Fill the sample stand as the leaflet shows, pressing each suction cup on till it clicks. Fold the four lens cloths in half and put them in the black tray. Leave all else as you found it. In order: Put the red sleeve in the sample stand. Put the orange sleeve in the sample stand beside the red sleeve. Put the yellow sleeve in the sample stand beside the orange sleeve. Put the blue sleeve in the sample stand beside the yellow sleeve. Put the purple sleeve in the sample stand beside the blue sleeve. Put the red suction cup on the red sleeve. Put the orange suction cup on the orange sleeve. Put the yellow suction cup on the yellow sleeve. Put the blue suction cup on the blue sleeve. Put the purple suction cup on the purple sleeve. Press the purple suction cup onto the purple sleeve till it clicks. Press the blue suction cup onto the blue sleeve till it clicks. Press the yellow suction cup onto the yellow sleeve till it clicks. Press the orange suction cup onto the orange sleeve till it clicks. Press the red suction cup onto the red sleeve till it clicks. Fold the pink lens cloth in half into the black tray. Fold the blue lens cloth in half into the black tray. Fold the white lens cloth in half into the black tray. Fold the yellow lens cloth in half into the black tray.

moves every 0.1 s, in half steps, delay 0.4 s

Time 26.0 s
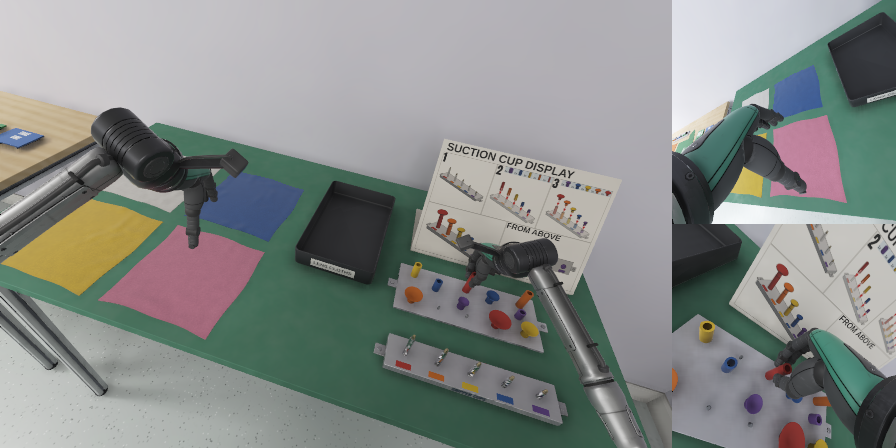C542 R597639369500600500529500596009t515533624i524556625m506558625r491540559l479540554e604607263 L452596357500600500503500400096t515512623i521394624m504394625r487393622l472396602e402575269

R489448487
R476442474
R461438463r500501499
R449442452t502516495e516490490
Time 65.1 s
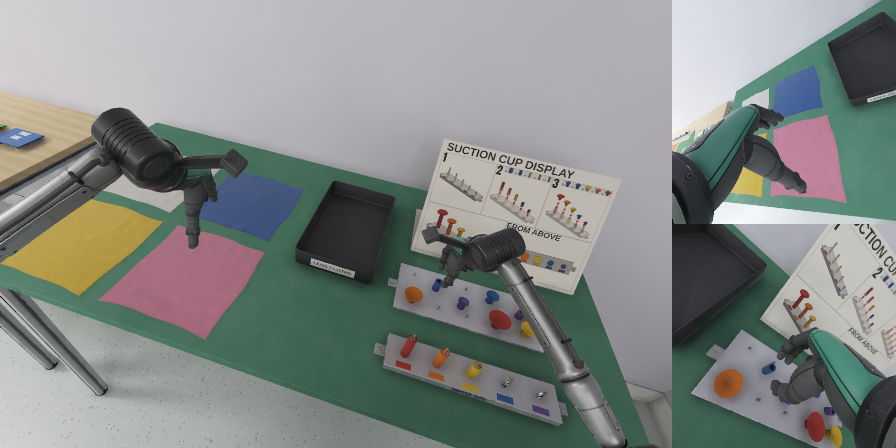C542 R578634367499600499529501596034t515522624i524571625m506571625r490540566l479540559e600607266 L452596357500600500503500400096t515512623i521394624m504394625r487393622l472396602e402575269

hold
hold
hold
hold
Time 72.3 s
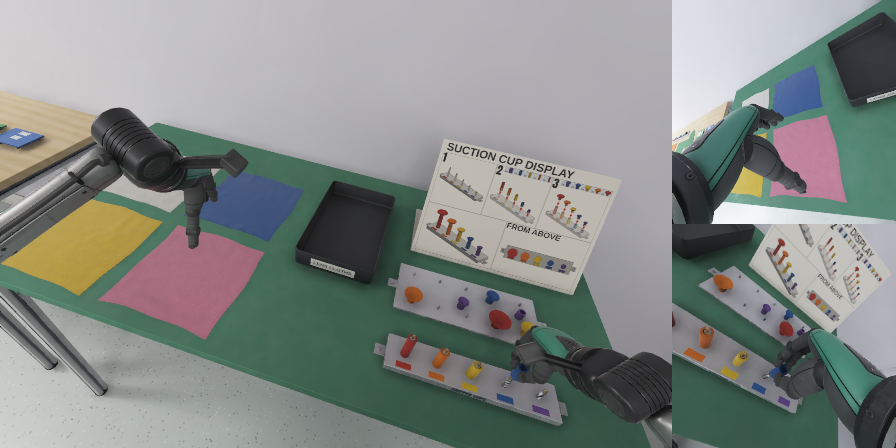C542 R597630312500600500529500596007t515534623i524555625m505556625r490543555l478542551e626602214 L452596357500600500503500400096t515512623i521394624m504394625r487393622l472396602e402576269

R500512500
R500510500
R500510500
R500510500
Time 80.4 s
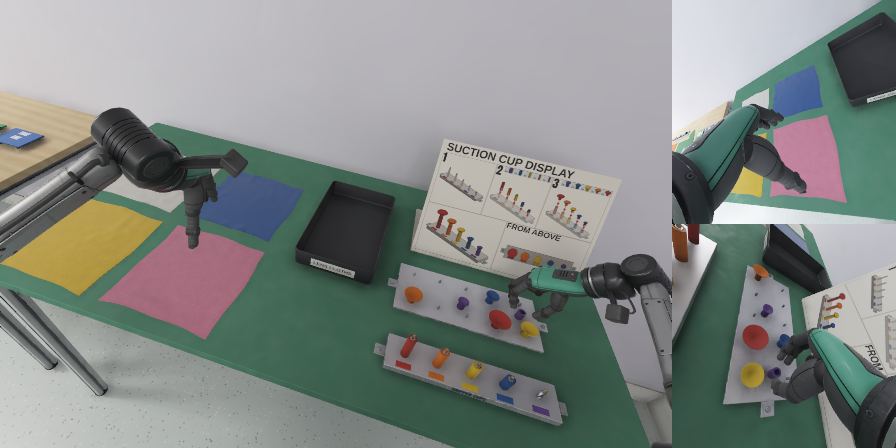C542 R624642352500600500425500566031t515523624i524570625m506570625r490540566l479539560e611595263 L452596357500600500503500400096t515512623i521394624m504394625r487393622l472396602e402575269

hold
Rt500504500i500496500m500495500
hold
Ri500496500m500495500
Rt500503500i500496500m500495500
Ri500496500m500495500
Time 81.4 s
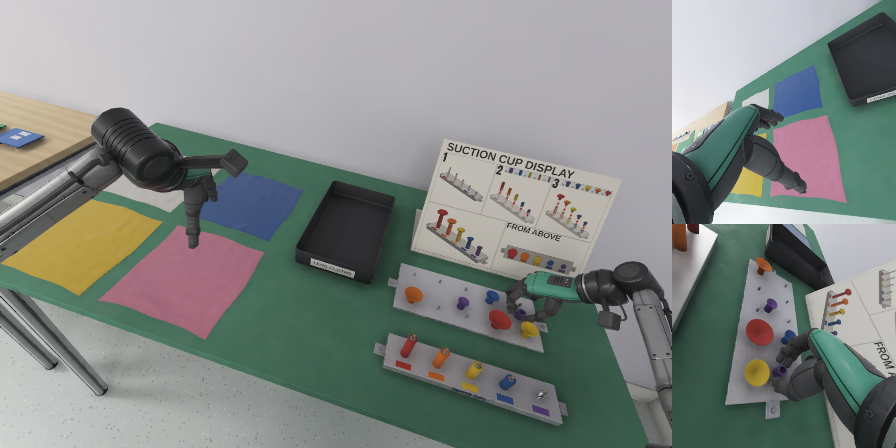C542 R624646352500600500425500566021t515528624i524565625m506563625r490540566l479539560e610596263 L452596357500600500503500400096t515512623i521394624m504394625r487393622l472396602e402575269

Rt500499500i500496500m500500499
Rm500501499
Rt501510498i499497499m500494498r500500499l500500499
Rt502519494i498494497m499490496r500500497l500500497
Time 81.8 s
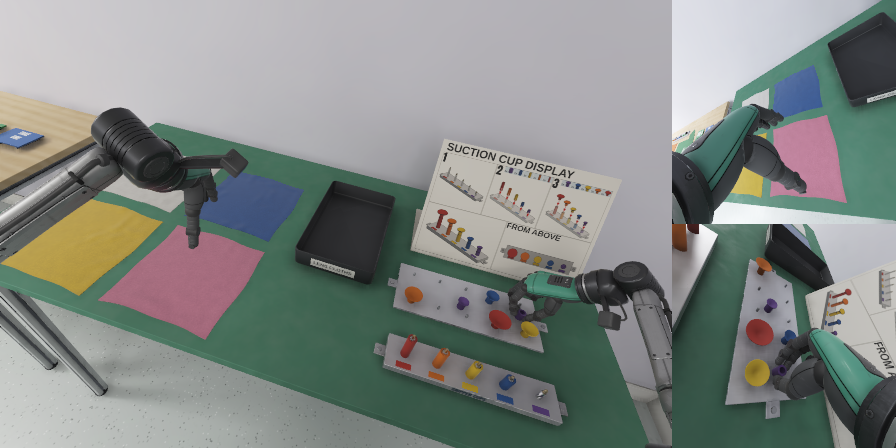C542 R624646352500600500425500566013t515530624i524559625m506558626r490540566l479539560e610596263 L452596357500600500503500400096t515512623i521394624m504394625r487393622l472396602e402575269

Rt501513497i499497499m499493498l501500497
Rt501514496i499494498m499493497r500500497
Rt501515495i499493497m500492496r500500497l501501497
Rt500516495i499492497m500491496
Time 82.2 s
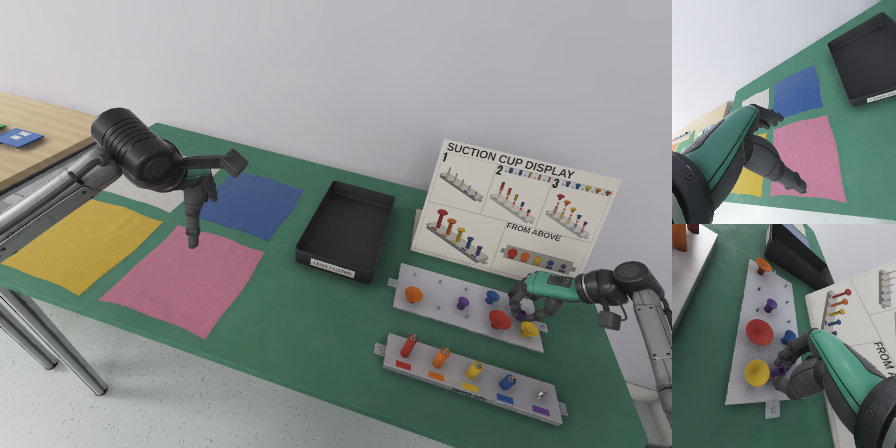C542 R624646352500600500425500566011t515530624i524557625m506556625r490540566l479539559e610596263 L452596357500600500503500400096t515512623i521394624m504394625r487393622l472396602e402575269

Rr500500497l500500498
Rr500501497l500500498
R500496500l500500498
R500490500
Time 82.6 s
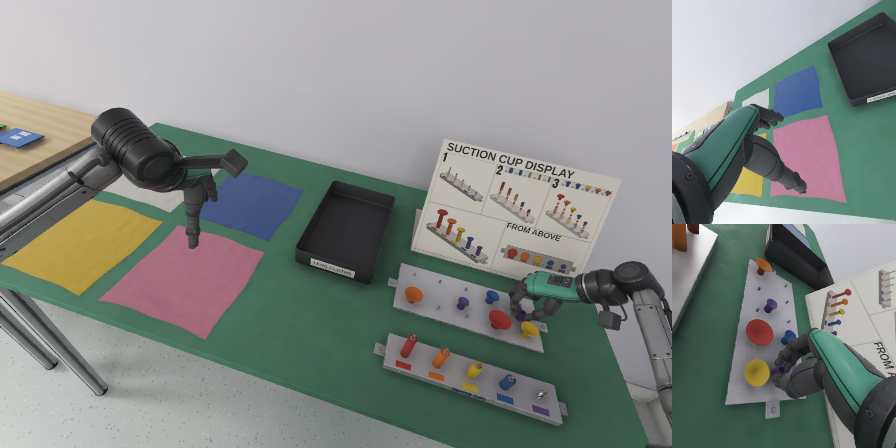C542 R624646352500600500425500566008t516533624i524557625m506555625r490540562l479539556e610596263 L452596357500600500503500400096t515512623i521394624m504394625r487393622l472396602e402575269

R500478500r500501498l500501499
R499466498
R499458496500502500500
R497458491500506500500m500491495r499501499l500501499
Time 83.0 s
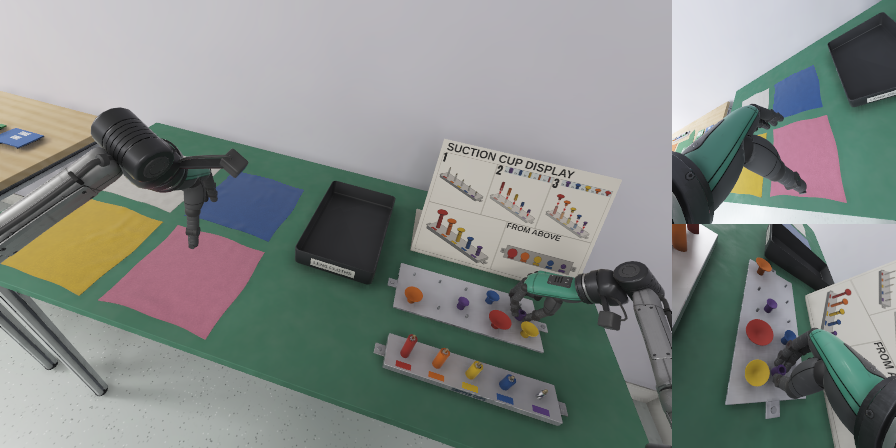C542 R624646352500600500425500566008t516533624i524557625m506555625r490540558l479540553e610596263 L452596357500600500503500400096t515512623i521394624m504394625r487393622l472396602e402575269

R496466482500516500500
R494474472498526501500
R492478465499530503500t499518494r500501499
R491478463501532502500t500520493i498491497m498489495e544498425
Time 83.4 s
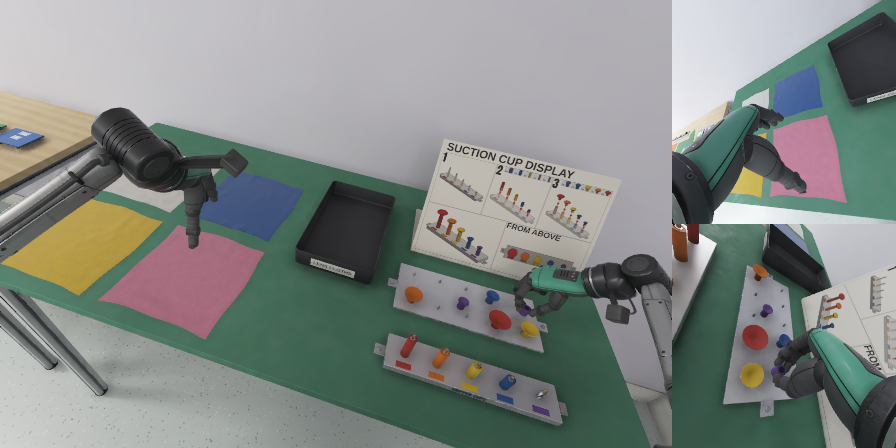C542 R623640352500600500425500566008t516533624i524557625m506555625r490541557l478541552e611595262 L452596357500600500503500400096t515512623i521394624m504394625r487393622l472396602e402575269

R490480461500532500500t500522492i497490496m498488494
R489484462500532500500t500523491m499487493
R489492462499534503500i498490496
R489496463499534503500
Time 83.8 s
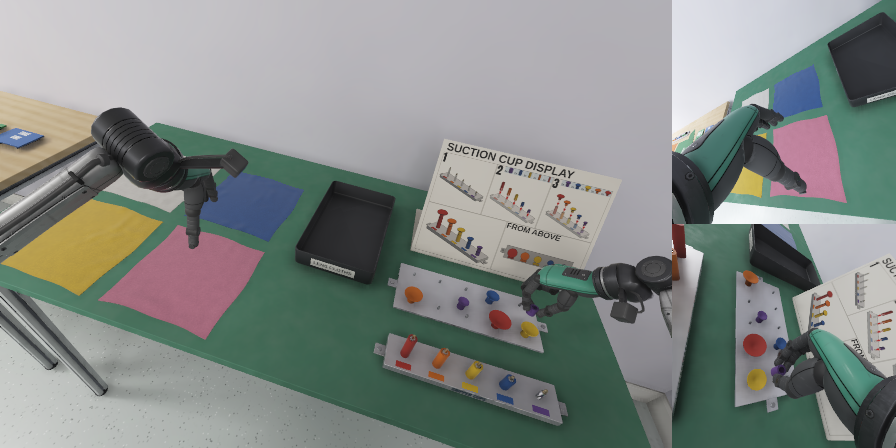C542 R622634347500600500436500577008t516533624i524557625m507555625r490542556l478542551e618598251 L452596357500600500503500400096t515512623i521394624m504394625r487393622l472396602e402575269

R492498465499530503500
R492500467500528500500
R491500469500526500500e519442457
R486500471499524503500e510474467
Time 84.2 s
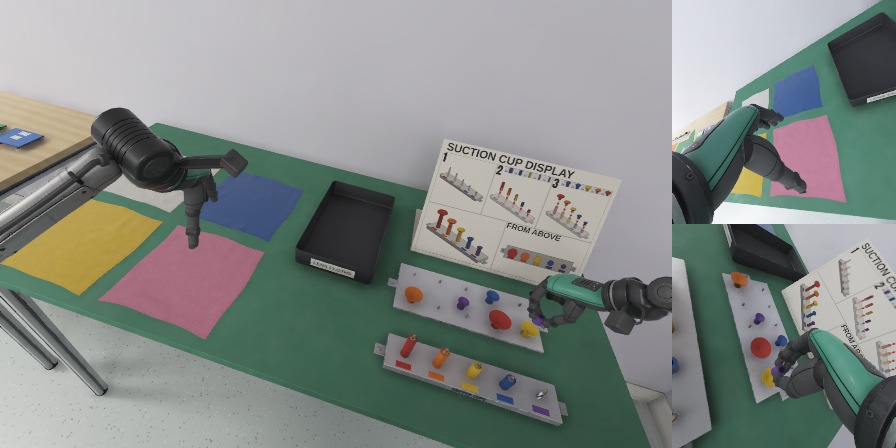C542 R620631339501600500456500590008t516533624i524557625m507555625r490543556l478542551e626594236 L452596357500600500503500400096t515512623i521394624m504394625r487393622l472396602e402575269

R487502469499526503500e501522466
R492502465498530501500
R495500462499532498500
R493498462499534498500
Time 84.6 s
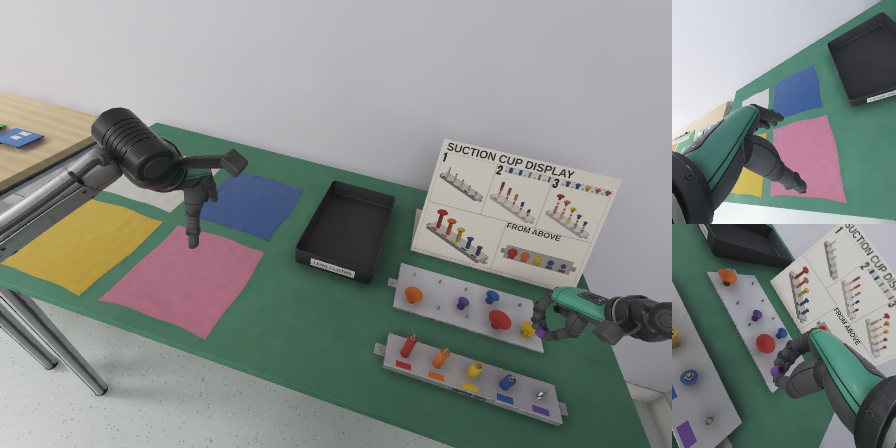C542 R619630332501600500476500597008t516533624i525556625m508555625r490543556l478542551e631583225 L452596357500600500503500400096t515512623i521394624m504394625r487393622l472396602e402575269

R492500460498534501500
R491500463498534501500
R491500463498532501500
R491504463499526498500
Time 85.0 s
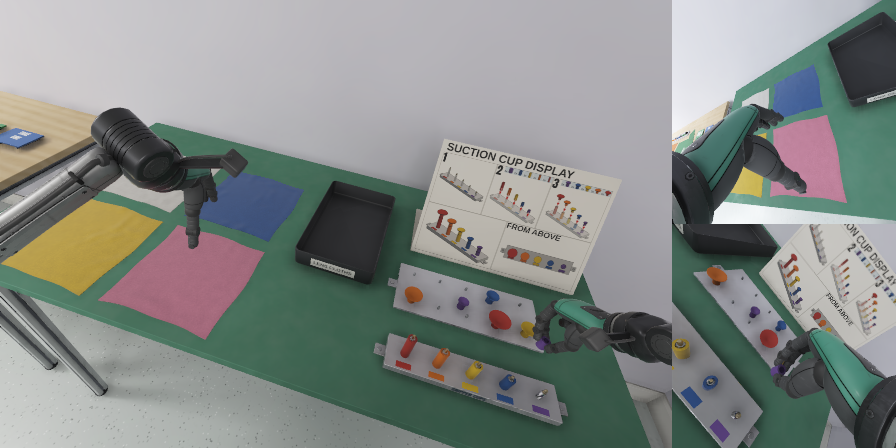C542 R616630326500600500496500600008t516533624i525556625m508556625r490543556l478542551e630590218 L452596357500600500503500400096t515512623i521394624m504394625r487393622l472396602e402576269

R491508463499518498500
R491514463498510501500
R492516465498504501500t500519493i497492497m498487493
R493516473t500515495i498494498m498489494
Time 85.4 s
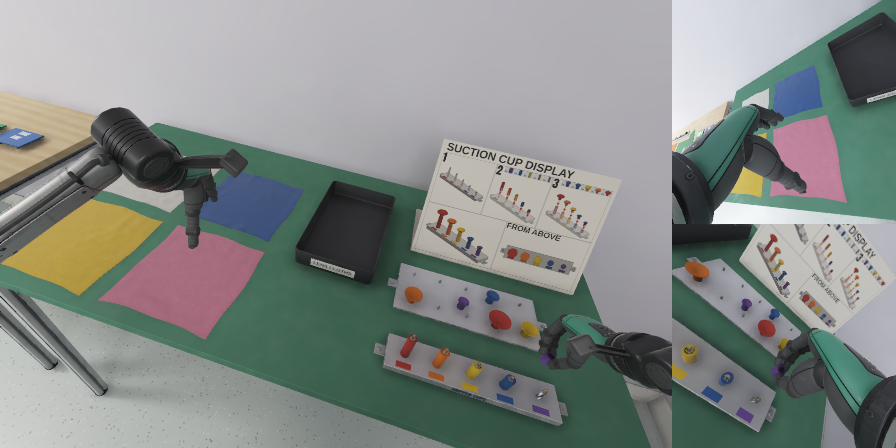C542 R614630318499600500520500598008t516533624i525556625m508556625r490543556l478542551e628598212 L452596357500600500503500400096t515512623i521394624m504394625r487393622l472396602e402576269

R495510480
R496506489
hold
hold
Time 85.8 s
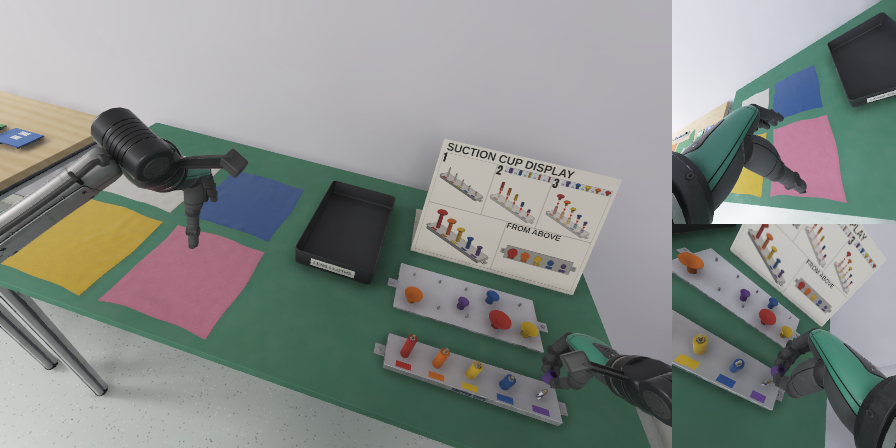C542 R612633310499600500529500596008t516533624i524557625m508555625r490543556l478542551e625604206 L452596357500600500503500400096t515512623i521394624m504394625r487393622l472396602e402576269

hold
hold
hold
hold
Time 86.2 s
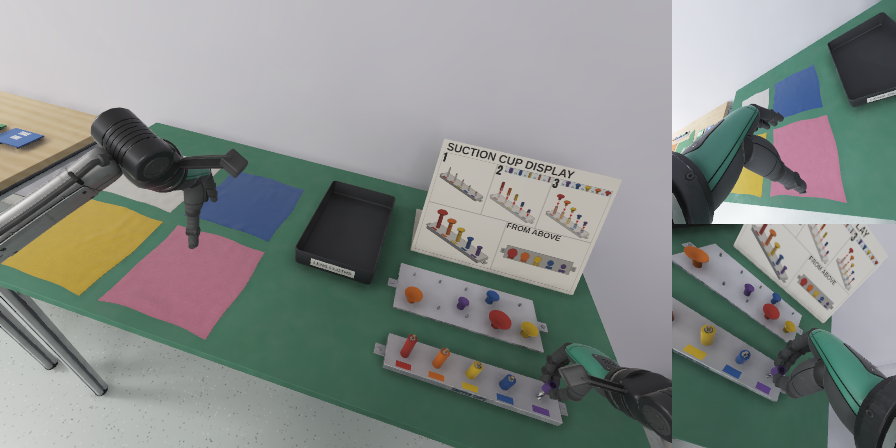C542 R612635308500600500529500596008t516533624i524557625m507555625r490543556l478542551e623606203 L452596357500600500503500400096t515512623i521394624m504394625r487393622l472396602e402576269

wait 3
R502500499501500497500
R502502499502500495500e500496494
R502506499504500494500e499496492
R502508499504500494500
R502510499
R500510500501500497500
R500512500
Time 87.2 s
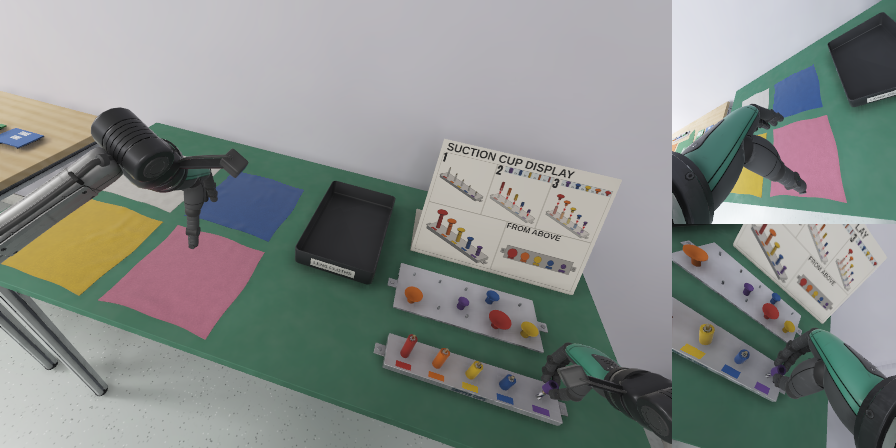C542 R612635308501600500529499596008t516533624i524557625m507555625r490543556l478542551e623605203 L452596357500600500503500400096t515512623i521394624m504394625r487393622l472396602e402575269

R500512500
R502510499
R499510498
R499510498
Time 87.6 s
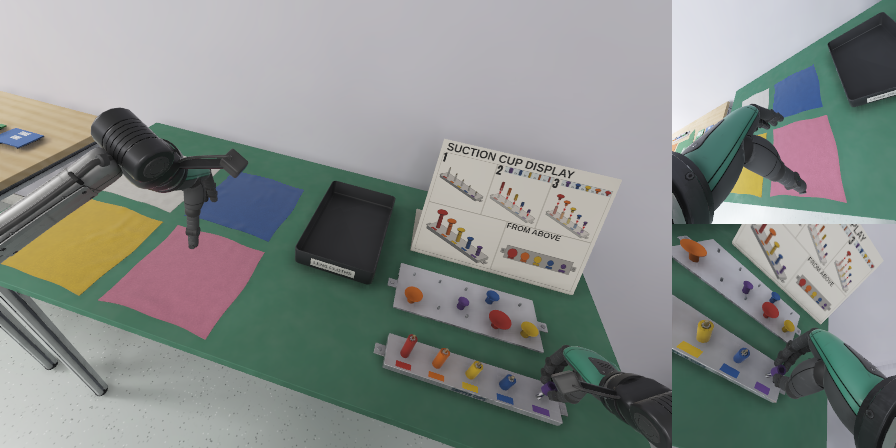C542 R612637308504600502529497596008t516533624i524557625m507555625r490543556l478542551e623605202 L452596357500600500503500400096t515512623i521394624m504394625r487393622l472396602e402575269

R500512500
R500512500
R500512500
R500510500
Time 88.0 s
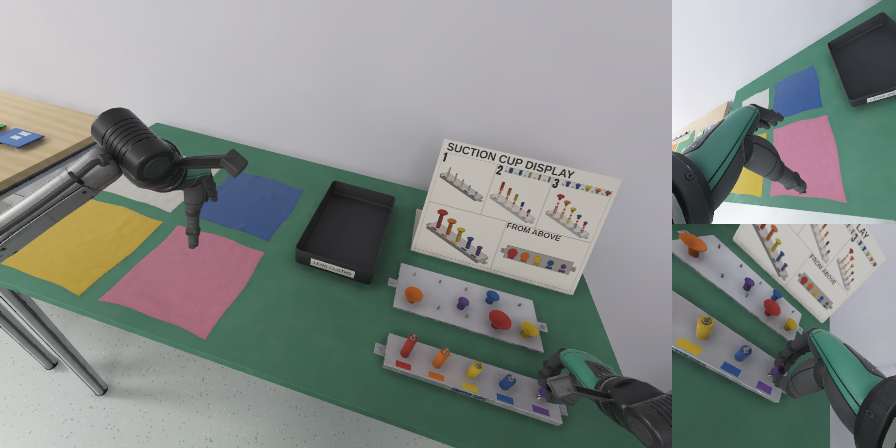C542 R613639308505600502529497596008t516533624i524557625m507555625r490543556l478542551e622606201 L452596357500600500503500400096t515512623i521394624m504394625r487393622l472396602e402575269

R500510500
R500508500
R500506500
hold
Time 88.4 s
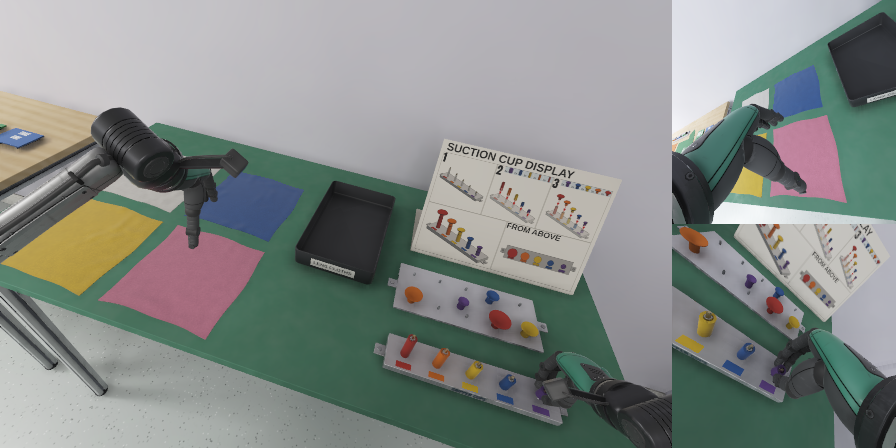C542 R612642308505600502529497596008t516533624i524557625m507555625r490543556l478542551e622606201 L452596357500600500503500400096t515512623i521394624m504394625r487393622l472396602e402575269

hold
Rt499509498i499497499m499494497
Rt500501500i500499500m500499500
Rt500499500i500501500m500501500
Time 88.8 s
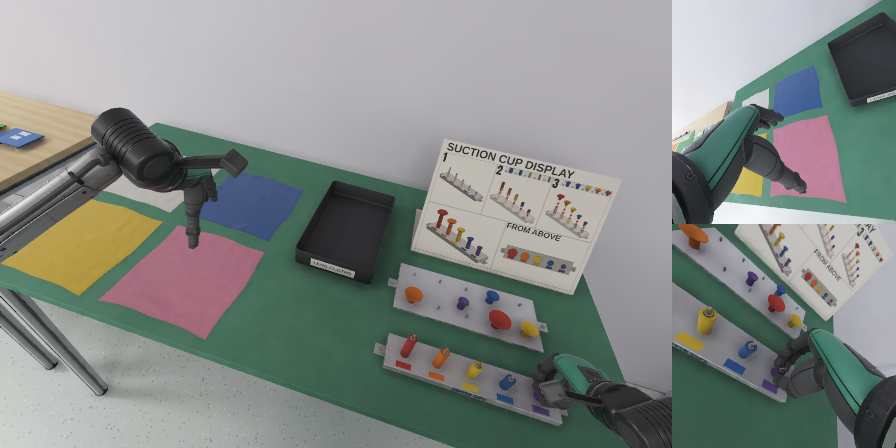C542 R612643308505600502529496596008t516533624i524557625m507555625r490543556l478542551e622607200 L452596357500600500503500400096t515512623i521394624m504394625r487393622l472396602e402575269

Rt500499500i500502500m500502500
Rt500498500i500502500m500502500
Rt500498500i500503500m500503500
Rt500493500i500509500m500512500r500498502l500499501
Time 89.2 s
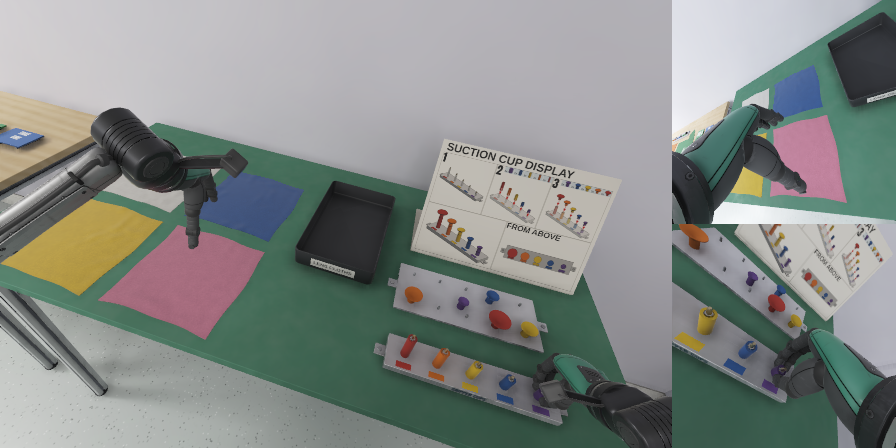C542 R612643308505600502529496596010t516531625i524557625m507556626r490543556l478542551e622607200 L452596357500600500503500400096t515512623i521394624m504394625r487393622l472396602e402575269

Rt500491500i500512500m500514500r500498506l501498505
Rt499494500m500510500r500499505l500499504
Rt499498500r500500503l500499503
Rr500501504l500500502
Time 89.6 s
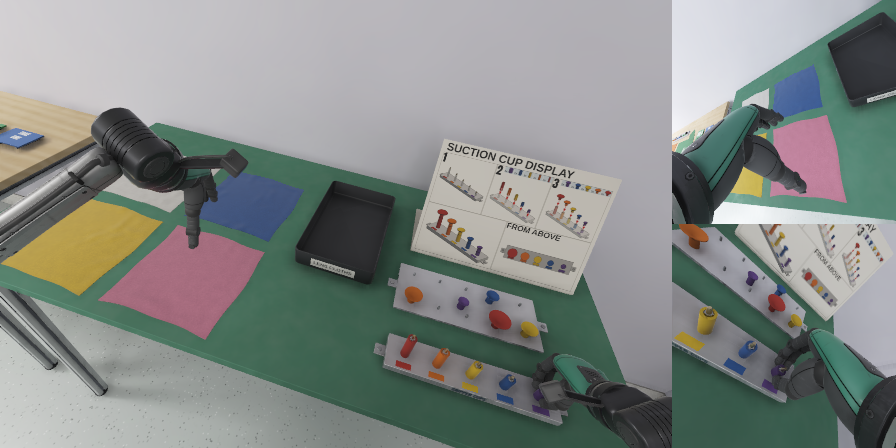C542 R612644308505600502529497596016t516529625i524561625m507559625r490543556l478542551e622607200 L452596357500600500503500400096t515512623i521394624m504394625r487393622l472396602e402575269

Ri499500500
Rm499500500r500500502l501500502
Rr500500502
Rl500500502
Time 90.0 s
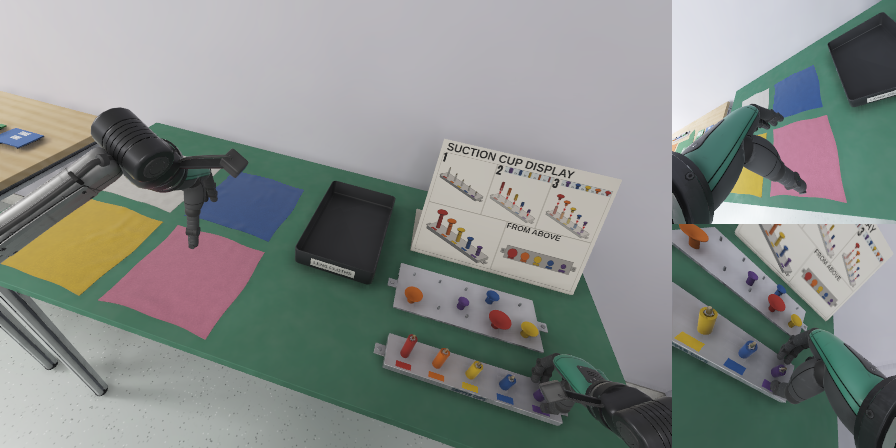C542 R612644308505600502529497596035t515522625i524572625m507571625r490541561l478540555e622607200 L452596357500600500503500400096t515512623i521394624m504394625r487393622l472396602e402575269

Rr500499501l500500502
Rr500499501
R499496498
R499488498
R500476500
R499460503
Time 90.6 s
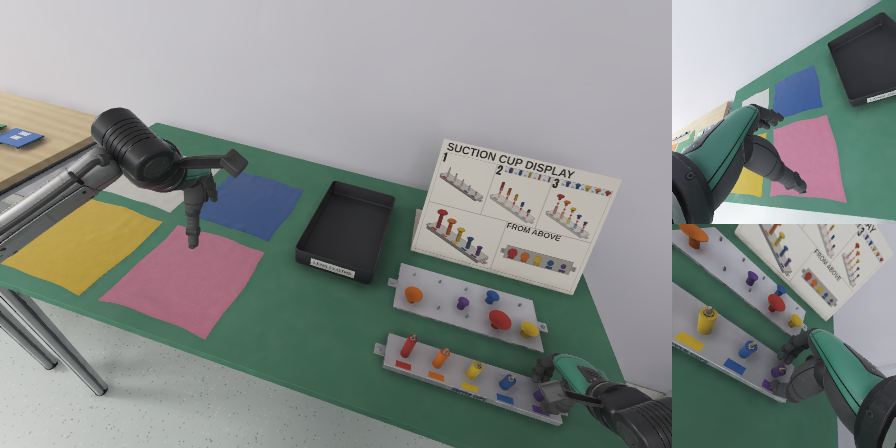C542 R612644308505600502529497596034t515522625i523571625m506571625r490541566l478540559e622607200 L452596357500600500503500400096t515512623i521394624m504394625r487393622l472396602e402575269

R498452513t500496500i500505500m500505500
R494454532499500503500t500490500i500510500m500510500
R490466556t500489500i500511500m500511500
R487478577499500503500t500492500e537422582
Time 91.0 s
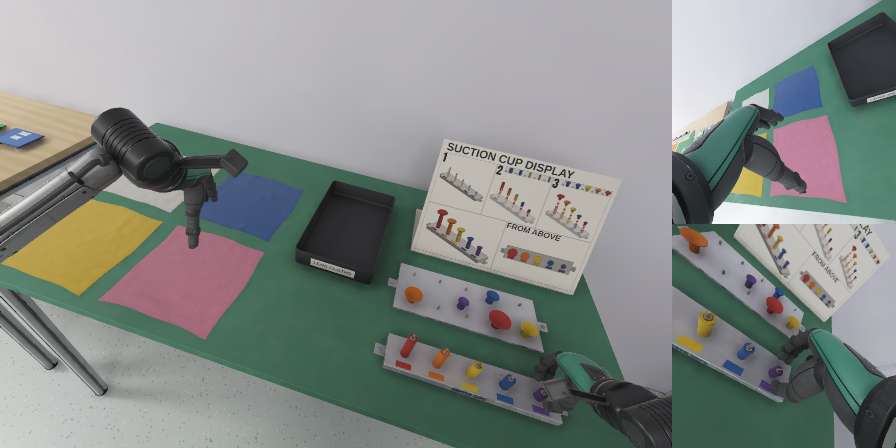C542 R612640308505600502529497596034t515522625i523571625m506571625r490540566l478540559e622607201 L452596357500600500503500400096t515512623i521394624m504394625r487393622l472396602e402575269

R486490581499500503500
R489496565499500504500
R497500546e515392550
R498502537501500502500e503358552
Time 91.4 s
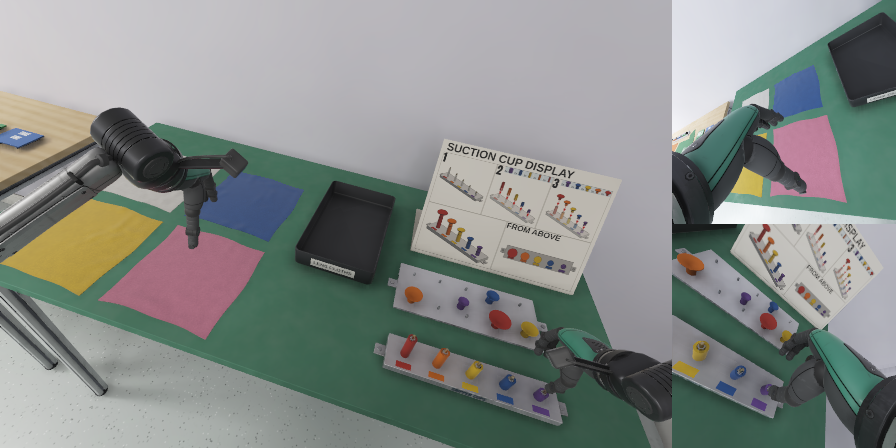C542 R611632316503600502529497596054t515512625i523582625m506582626r490540566l478540559e626601209 L452596356500600500503500400096t515512623i521394624m504394625r487393622l472396602e402575269

R493506541499500503500e488360563
R490508555
R485516567499500504500
R486520562
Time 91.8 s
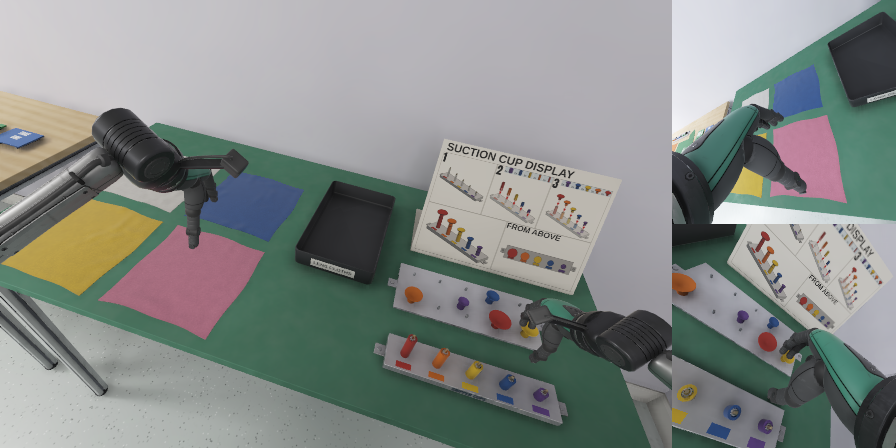C542 R610631328502600501529499596058t515510625i523583625m506583625r490540566l478540559e632580223 L452596357500600500503500400096t515512623i521394624m504394625r487393622l472396602e402575269

R488526544
R494524525
R498516513
R499508504501500502500
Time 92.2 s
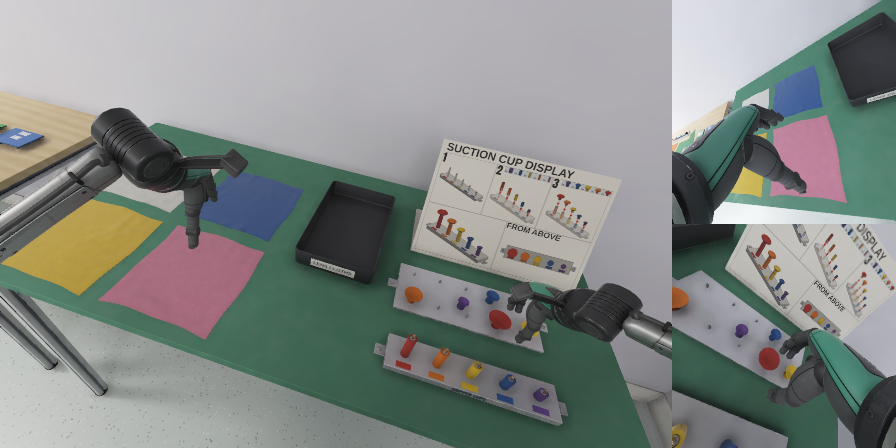C542 R608633340501600500530500596058t515510625i523583625m506583625r490540566l478540559e627554239 L452596357500600500503500400096t515512623i521394624m504394625r487393622l472396602e402575269

hold
hold
R500500500
hold
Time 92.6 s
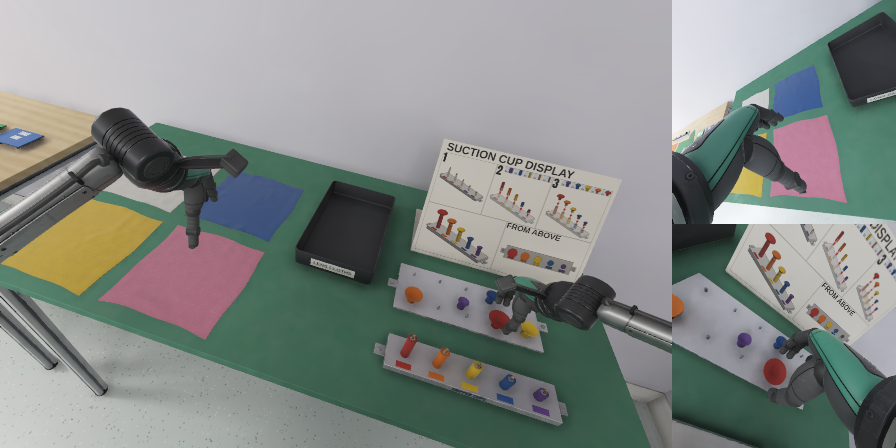C542 R607637345500600500529500596058t515510625i523583625m506583625r490540566l478540559e622552248 L452596357500600500503500400096t515512623i521394624m504394625r487393622l472396602e402575269

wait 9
R501504502
R503508501
R503516503
R503522503499498498500
R503520501
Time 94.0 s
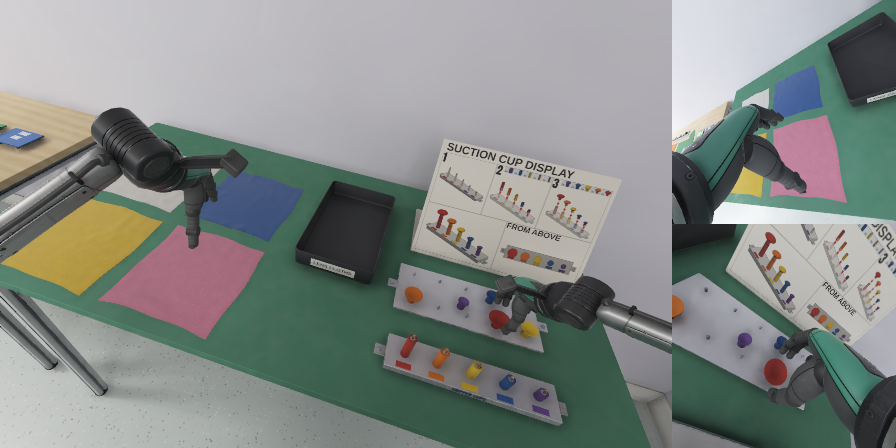C542 R607637346499600500530500596058t515510625i523583625m506583625r490540566l478540559e622552248 L452596357500600500503500400096t515512623i521394624m504394625r487393622l472396602e402575269

R501512502
R500506500
hold
hold
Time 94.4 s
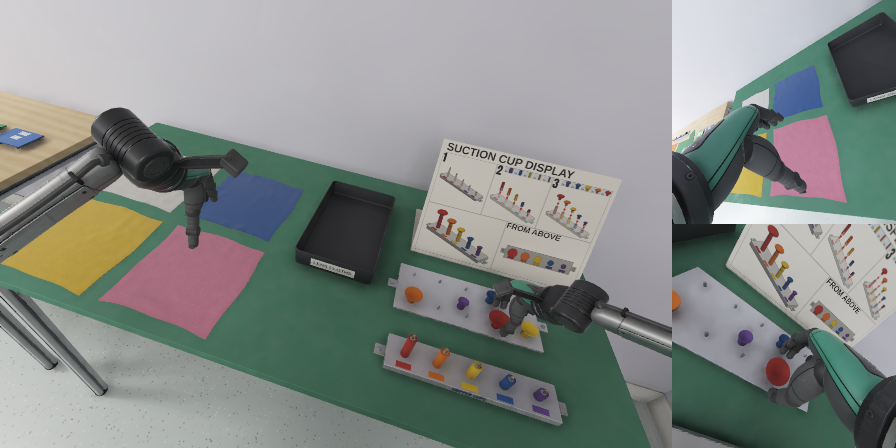C542 R608641346500600499529500596058t515510625i523583625m506583625r490540566l478540559e621552250 L452596357500600500503500400096t515512623i521394624m504394625r487393622l472396602e402575269

hold
hold
hold
hold
Rt500507500i500495500m500495500
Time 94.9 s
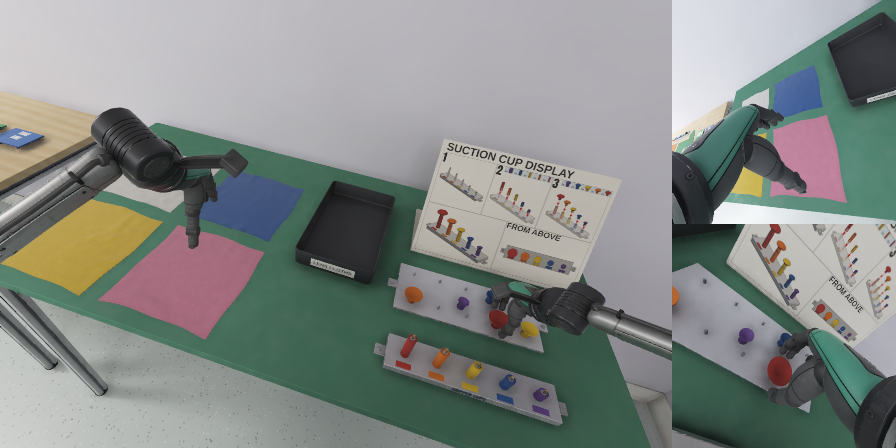C542 R608642346500600500529500596058t515510625i523583625m506583625r490540566l478540559e621553251 L452596357500600500503500400096t515512623i521394624m504394625r487393622l472396602e402575269

hold
Ri500495500m500495500
Rt500504500i500495500m500495500
Rt500504500i500495500m500495500
Rt500504500i500495500m500495500
Rt500501500i500499500m500499500
Rt501509498i500496499m500496498r500500499l501500499
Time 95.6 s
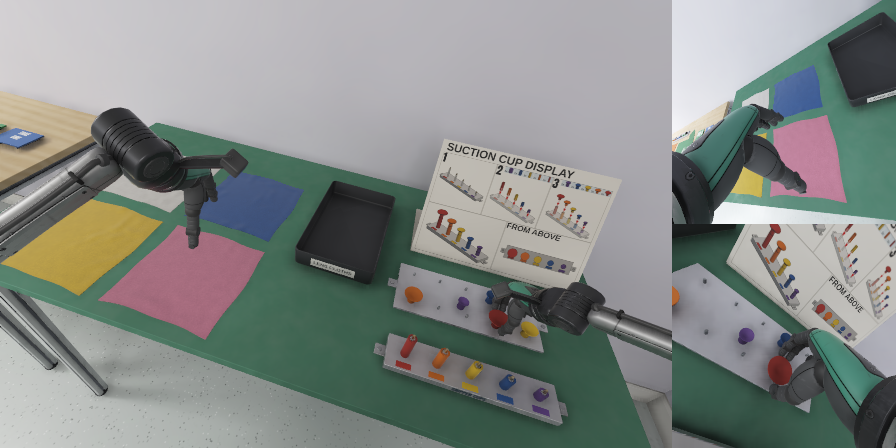C542 R608642346500600500529500596046t515517625i523578625m506578626r490540566l478540559e621553251 L452596357500600500503500400096t515512623i521394624m504394625r487393622l472396602e402575269

Rt502518496i499492498m500492497r500500497l501500497
Rt502523494i499489498m500489497
Rt501521495r500500497l501500497
Rt501520495i499487498m500489497r500500497
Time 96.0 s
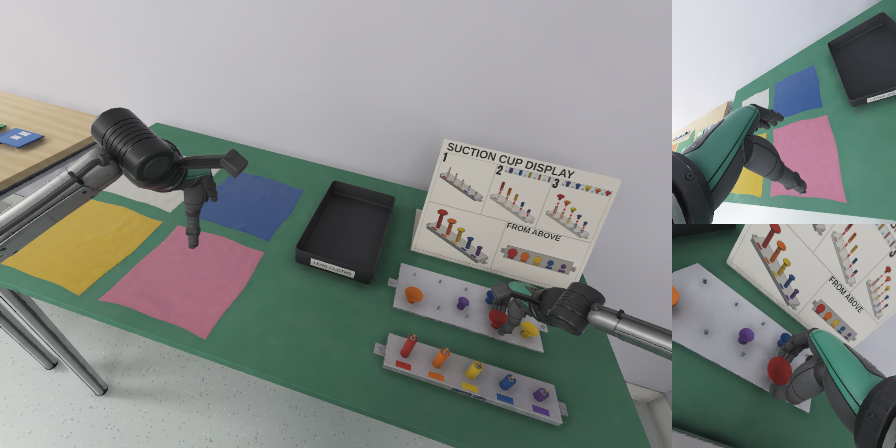C542 R608642346500600500529500596043t515517625i524575626m506575626r490540566l478540559e621553251 L452596357500600500503500400096t515512623i521394624m504394625r487393622l472396602e402575269

Rm500489497l500500498
Rt501517496r500500497l500500498
Rl500500498
Rt500510498i499493498m500493498r500501497l500501498
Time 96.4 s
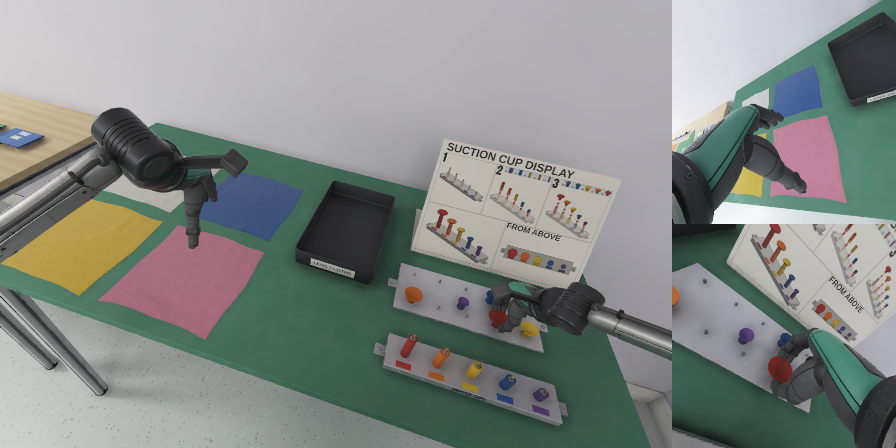C542 R608642346500600500529500596035t516524623i523574625m506573625r490540562l479540556e621553251 L452596357500600500503500400096t515512623i521394624m504394625r487393622l472396602e402575269

Rt500506499i500495499m500495499l500501498
Rt500503500i500497499m500497499r500501498
Rt500501500m499498499r500501498l500501499
Rt500501500i500498500l500501499
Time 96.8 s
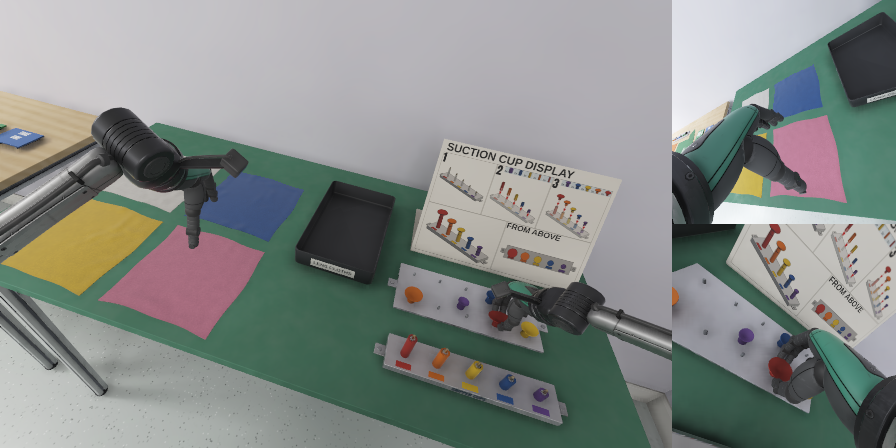C542 R608642346500600500529500596030t515526623i523572625m506571625r490540559l479540553e621553251 L452596357500600500503500400096t515512623i521394624m504394625r487393622l472396602e402575269

Rt500501500m500498500r499502499
Rt500501500i500498500m500499500r499501501l500500501
Rt500501500
Rt500501500i500499500r500500502l501499502
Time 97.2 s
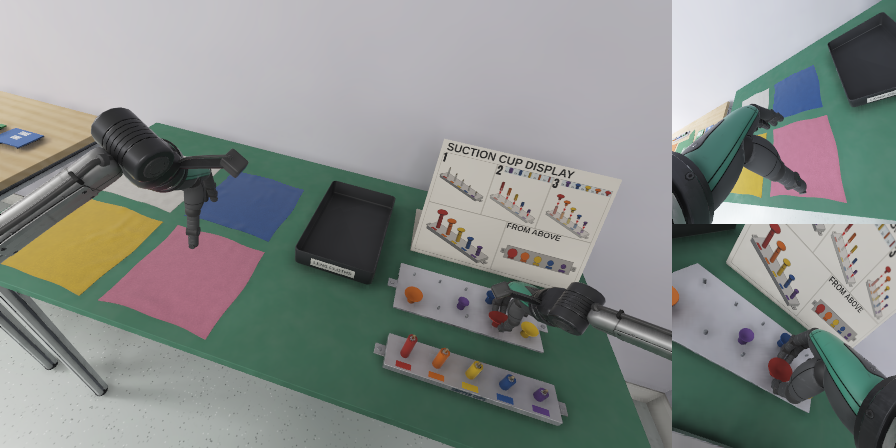C542 R608642346500600500529500596032t515524624i524572625m506571625r490541557l478541552e621553251 L452596357500600500503500400096t515512623i521394624m504394625r487393622l472396602e402575269

Rt500501500
Rt500501500m500499500r500499502
Rt500501500i500499500r500499500
Rt500501500i500499500m500499500r500500499l500500499
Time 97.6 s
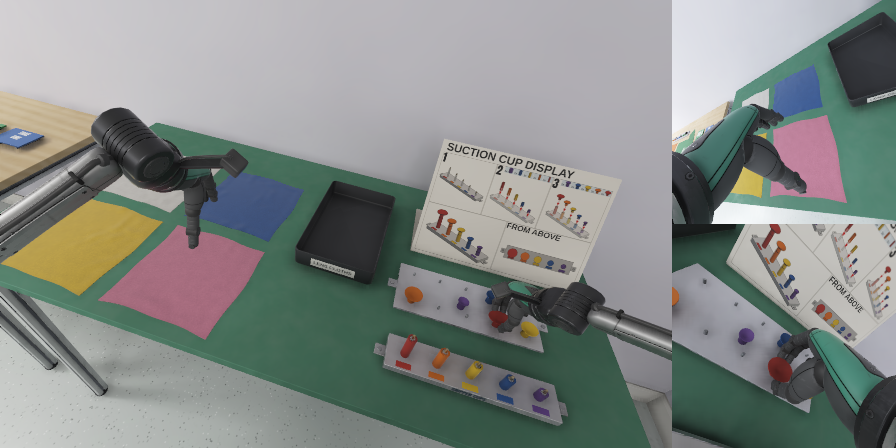C542 R608642346500600500529500596035t515523624i524572625m506572625r490542557l478541552e621553251 L452596357500600500503500400096t515512623i521394624m504394625r487393622l472396602e402575269

Rt500499500i500501500m500501500
Rt500499500i500502500m500502500
Rt500498500i500502500m500503500
Rt500497500i500503500m500503500
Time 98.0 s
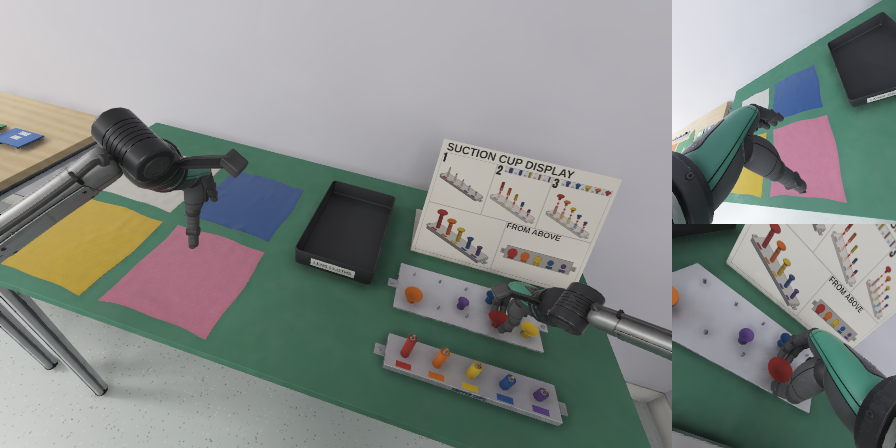C542 R608642346500600500529500596036t515522624i524573626m506572625r490541559l479541553e621553251 L452596357500600500503500400096t515512623i521394624m504394625r487393622l472396602e402575269

Rt500492500i500507500m500507500r500500502l500500502
Ri500506500r500498503l501498503
Rr500499506l501499505
hold
Rt501499500r500500504l500500503
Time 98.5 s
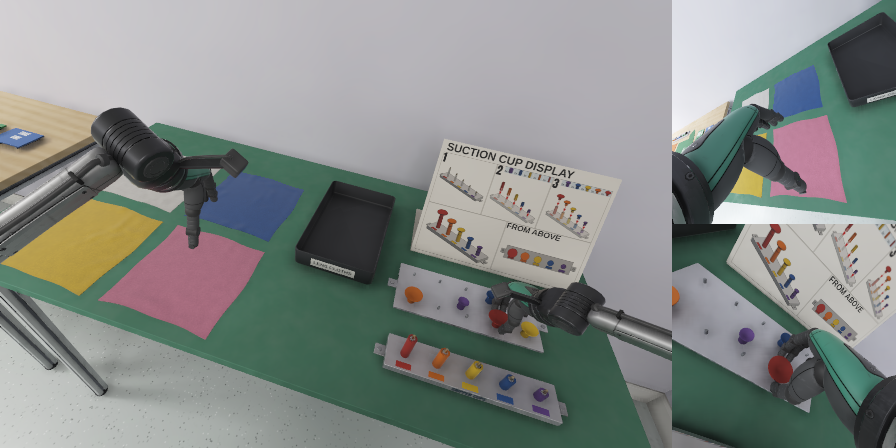C542 R608642346500600500529500596041t514519624i524576626m506575625r490542558l478541552e621553251 L452596357500600500503500400096t515512623i521394624m504394625r487393622l472396602e402575269

hold
Rr500500502l500500502
Rr500500501
hold
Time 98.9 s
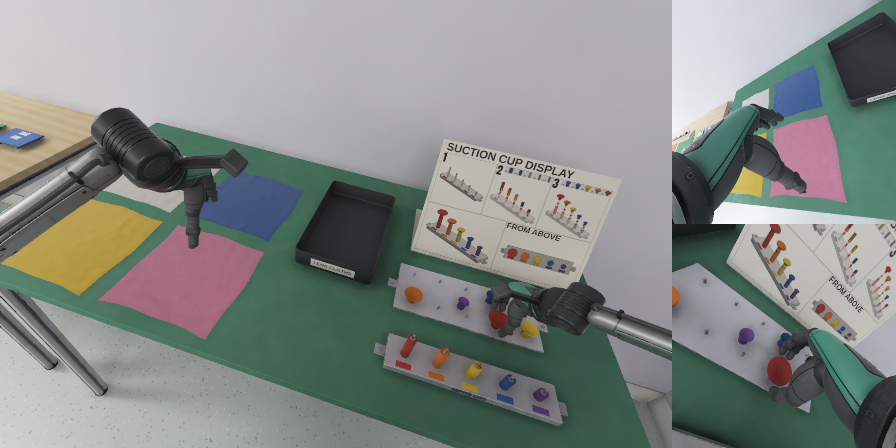C542 R608642346500600500529500596054t514513624i524581626m506581625r490541563l479539557e621553251 L452596357500600500503500400096t515512623i521394624m504394625r487393622l472396602e402575269

hold
Rt500505500i500495500m500495500
hold
Rt500505500i500495500
Rt500504500r500500499l500500499
Rt500501500m500499500r500499500
Rt500503500i499497500m500498500r500500499
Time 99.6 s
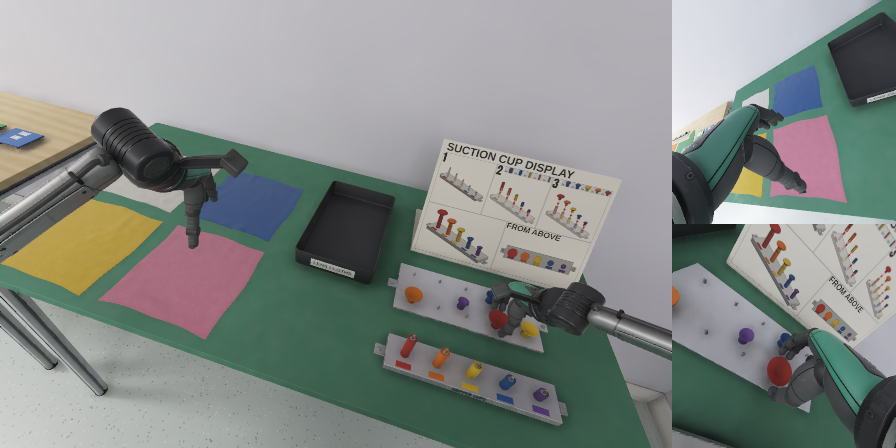C542 R608642346500600500529500596052t515513624i524580626m506580625r490540566l479539560e621553251 L452596357500600500503500400096t515512623i521394624m504394625r487393622l472396602e402575269

Rt500506499i499496499m500497499r500500497l501500498
Rt500505499l501500497
Rm500498500r500500497
Rt500503500i500497500r500501498l500501498
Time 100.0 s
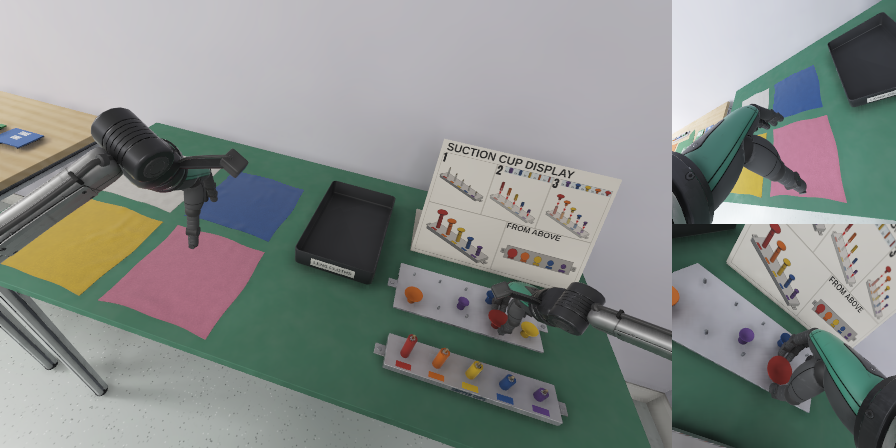C542 R608642346500600500529500596044t515517625i524576626m506576625r490540566l478539559e621553251 L452596357500600500503500400096t515512623i521394624m504394625r487393622l472396602e402575269

Rt500502500i500498500m500499500
Rt500501500r500501500l500500501
Rr500500501
Rt500501500i500499500l500500501
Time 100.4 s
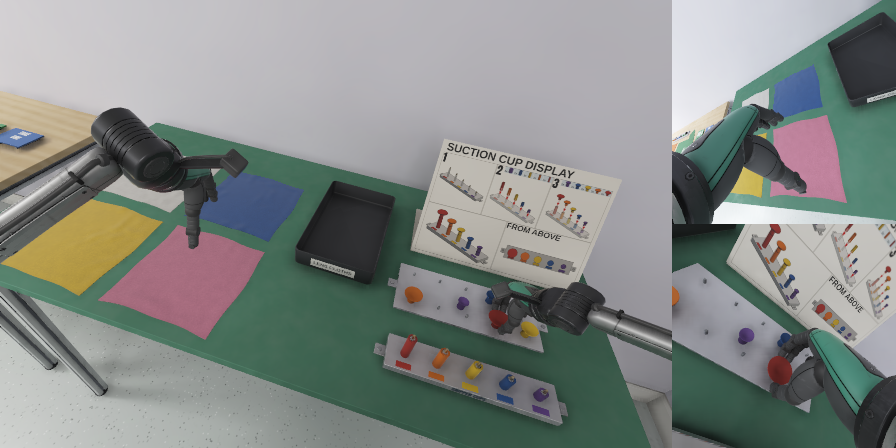C542 R608642346500600500529500596041t515518624i523575625m506575625r490540563l479539556e621553251 L452596357500600500503500400096t515512623i521394624m504394625r487393622l472396602e402575269

Rt500501500i500501500m500500501r500500499l500500499
Rt500499500m500501500r500500499
Rt500498500i500502500m500502500l500500499
Rt500497500i500502500m500503500
